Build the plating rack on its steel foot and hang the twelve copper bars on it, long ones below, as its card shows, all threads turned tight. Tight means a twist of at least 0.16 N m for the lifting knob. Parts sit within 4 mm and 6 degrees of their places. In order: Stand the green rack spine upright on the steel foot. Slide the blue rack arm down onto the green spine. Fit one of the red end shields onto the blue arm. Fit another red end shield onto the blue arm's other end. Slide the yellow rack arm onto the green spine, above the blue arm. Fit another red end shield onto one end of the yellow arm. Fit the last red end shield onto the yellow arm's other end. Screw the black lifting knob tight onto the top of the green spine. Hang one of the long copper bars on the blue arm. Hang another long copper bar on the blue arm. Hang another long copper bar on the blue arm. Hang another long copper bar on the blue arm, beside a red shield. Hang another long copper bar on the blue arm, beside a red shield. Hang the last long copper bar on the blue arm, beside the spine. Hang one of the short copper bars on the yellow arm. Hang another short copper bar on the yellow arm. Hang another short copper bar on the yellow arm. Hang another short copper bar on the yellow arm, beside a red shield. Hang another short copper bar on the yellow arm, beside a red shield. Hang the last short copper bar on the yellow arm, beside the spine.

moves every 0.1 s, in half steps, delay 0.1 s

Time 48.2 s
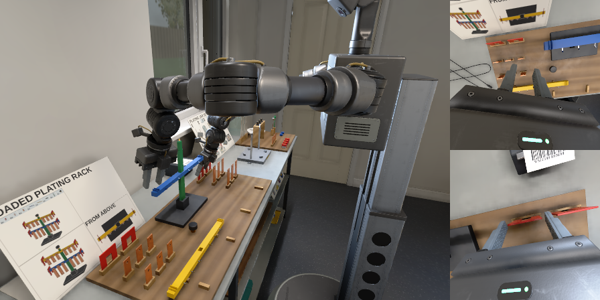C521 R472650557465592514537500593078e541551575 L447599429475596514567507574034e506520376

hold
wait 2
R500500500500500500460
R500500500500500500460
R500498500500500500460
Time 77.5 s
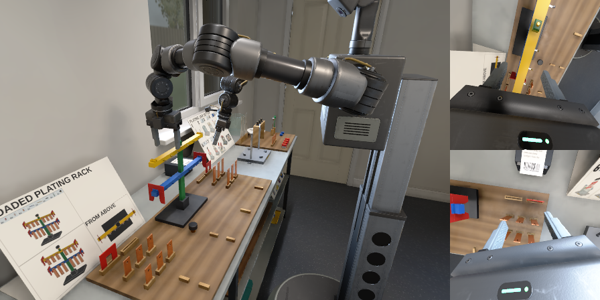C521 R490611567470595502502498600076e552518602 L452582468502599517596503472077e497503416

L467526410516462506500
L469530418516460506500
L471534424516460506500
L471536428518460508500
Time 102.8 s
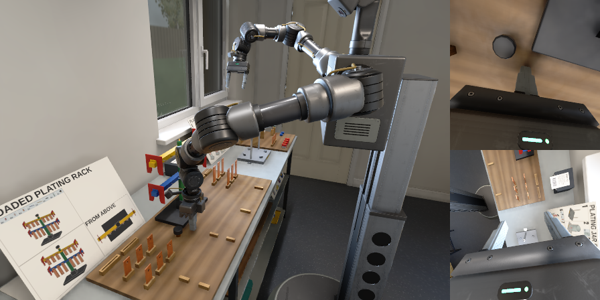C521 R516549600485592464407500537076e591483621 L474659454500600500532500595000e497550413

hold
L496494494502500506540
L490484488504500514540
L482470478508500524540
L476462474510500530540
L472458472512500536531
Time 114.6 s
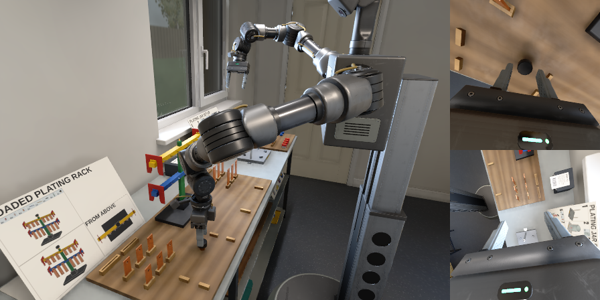C521 R516549600485592464407499537076e591483621 L485654431500600500512500599049e503547386

L500520500
Le498500506
L500500500
hold
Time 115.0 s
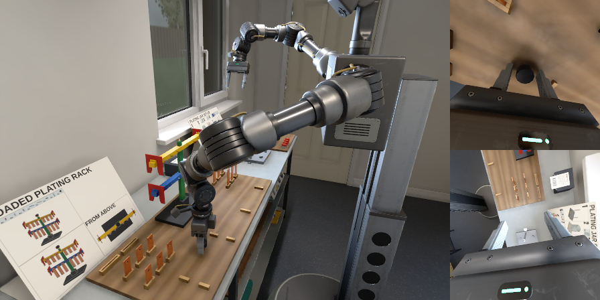C521 R516549600485592464407499537076e591483621 L485660431500600500511500599049e504551388

hold
L500500500500500500460
L500500500500500500460
L500500500500500500460
L500500500500500500460
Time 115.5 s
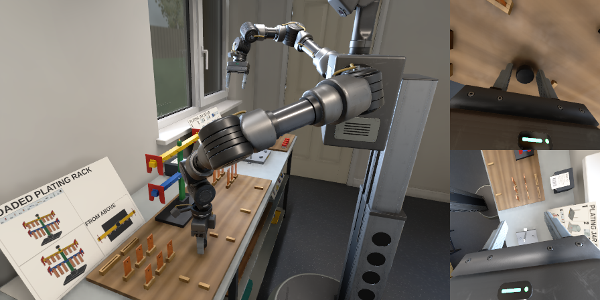C521 R516549600485592464407500537076e591483621 L485659431500600500512500599044e503550388

L500500500500500500467
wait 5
L500480500
L500458500
L496424506
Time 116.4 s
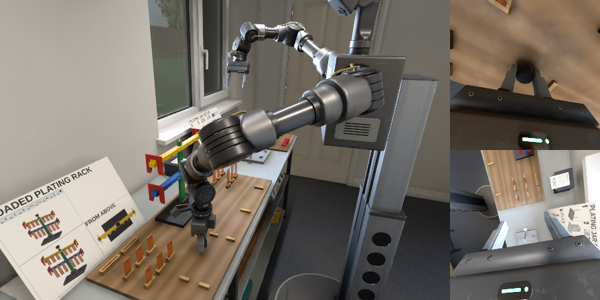C521 R516549600485592464407500537076e591483621 L485659431500600500512500599032e503550388

L492402514
L482390530500500498500e484434510
L474390544500500496500e478434530
L466392554e474434546
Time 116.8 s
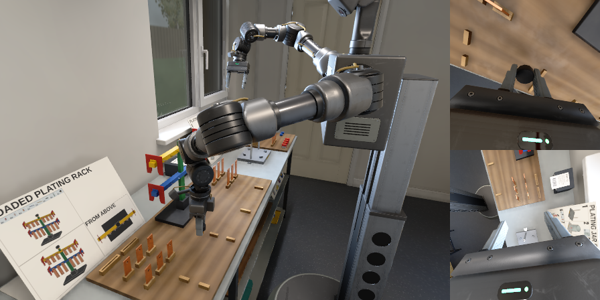C521 R516549599485592465407499537076e591483621 L483641434499600500512500599032e502540385

L464396560498500496500
L464398562
L464396562e484422560
L464396560500500498500e488412564
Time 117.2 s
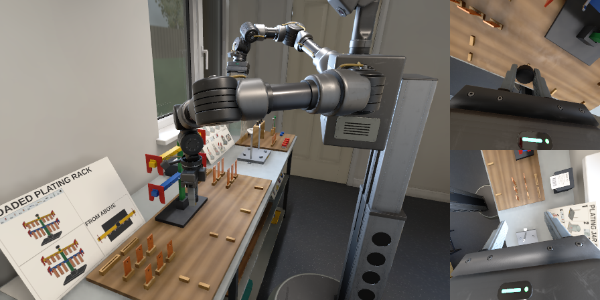C521 R516549600485592464407500537076e591483621 L476621445502600500512500599032e498527394

L464398560500500496500e493412574
L465398566e497422576
L467402568e503424582
L467404574e509426588
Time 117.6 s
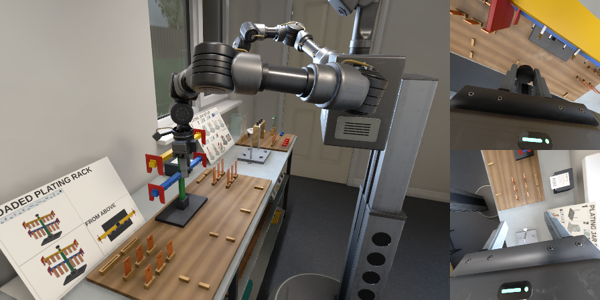C521 R516549600485592465407499537076e591483621 L469601457504600500512500599032e496511408

L467408578e513434596
L471418584500500502500
L475430586500500504500
L479448584500502504500
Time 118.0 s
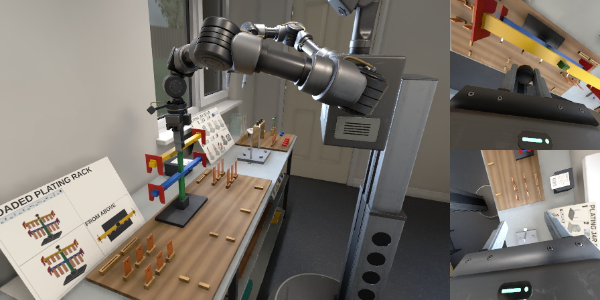C521 R516549600485592464407499537076e591483621 L463583472504600500511500599032e498498426

L485466574500502506500
L492482556
L496492538500500504500
L500498518
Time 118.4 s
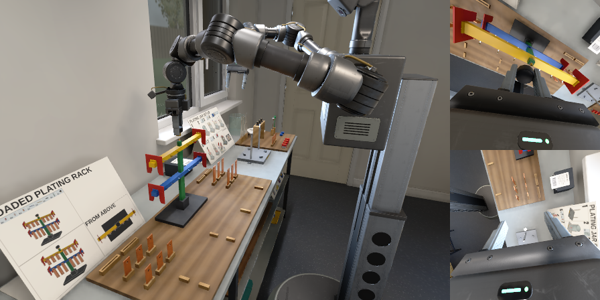C521 R516549600485592464407500537076e591483621 L460575487501600500512500599032e502496442

L500500506
hold
hold
hold
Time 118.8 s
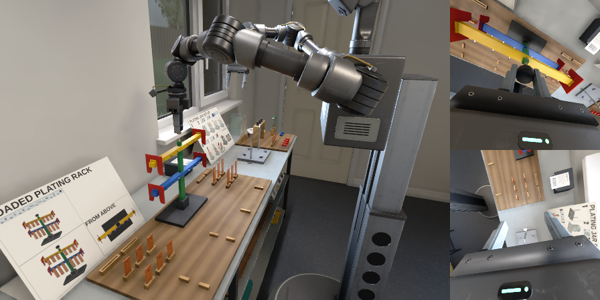C521 R516549600485592464407499537076e591483621 L459575489500600500512500599032e502496445

hold
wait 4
L502512500
L502522500
L502526500
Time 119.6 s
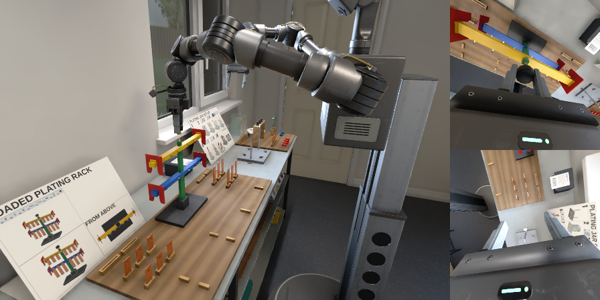C521 R516549600485592464407500537076e591483621 L459575489500600500512500599032e502497445

L500522498
L500518498
L500514498
hold
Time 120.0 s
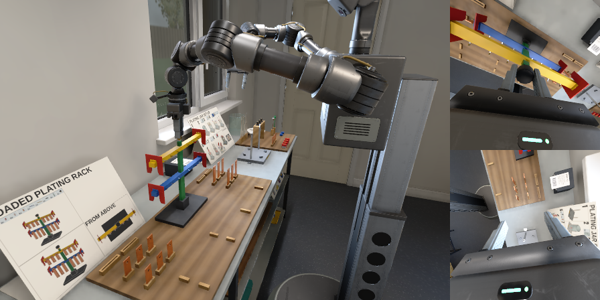C521 R516549600485592464407500537076e591483621 L460580489500600500512500599032e501499444

L500502500
hold
hold
L500502500502522500500
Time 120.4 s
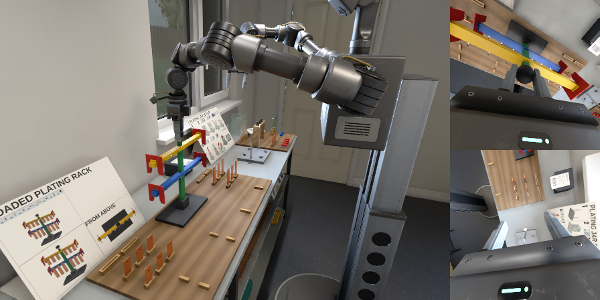C521 R516549600485592464407499537076e591483621 L460581489500600500512500599032e501500444

L500502500502548500500
L500502500500580500500e508480502
L500502500500602500500
L500502500500614500500
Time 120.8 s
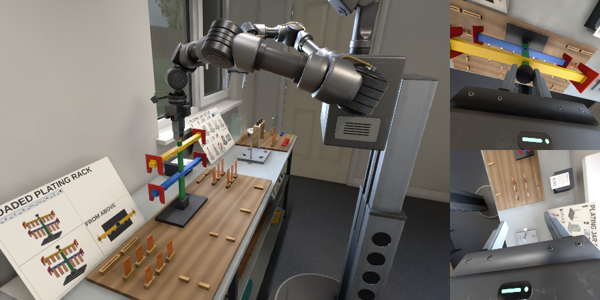C521 R516549600485592464407499537076e591483621 L460581489500600500539500592032e501498444

L500502500500618500500
L500502500500616498500e504492502
L500502500500618498500e498506500
L500502500500618500500
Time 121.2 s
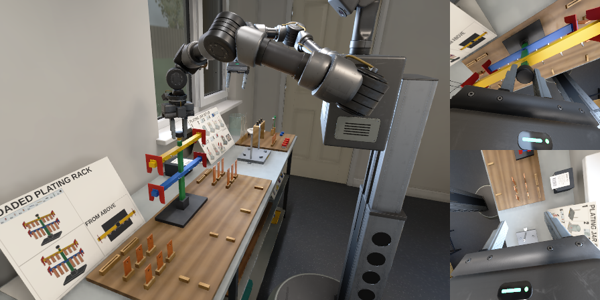C521 R516549600485592464407499537076e591483621 L460581489500600500592500538032e503494445

L500502500500618500500e500500500
L502502500500618500500e498504500
L502502500500618500500e498504500
L500502498500616500500e498502500
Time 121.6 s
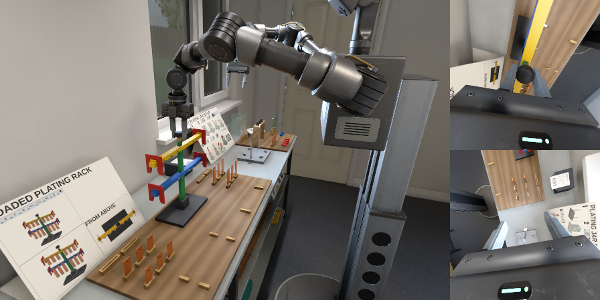C521 R516549600485592464407499537076e591483621 L460581489499600500592501460032e503495445

L500502498500616500500e500500502
L500502500500618500500e500502502
L500502500500618500500e498504504
L500502500500618500500
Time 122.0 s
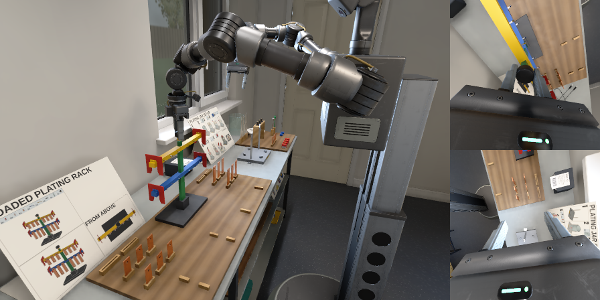C521 R516549600485592464407499537076e591483621 L460581489500600501537501407032e503495445

L500502500500616500500e500500502
L502502500500618500500e498506500
L500502498500616500500e498506500
L500502498500618500500e500500500
